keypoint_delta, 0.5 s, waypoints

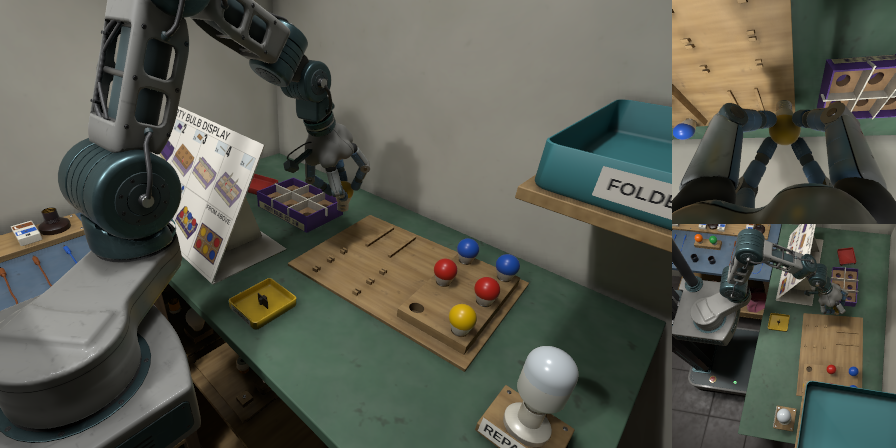R 25 385 812, 29 92 27, -1 -28 96, 36, tips 0 -27 156, 28 0 157, 0 28 157, -27 0 157. Base. Camera 533, 1 51 86, 100 -3 0

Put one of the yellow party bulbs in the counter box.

R400494676496496516492505488t500509496i484500493m500484493r516500493 B500500500
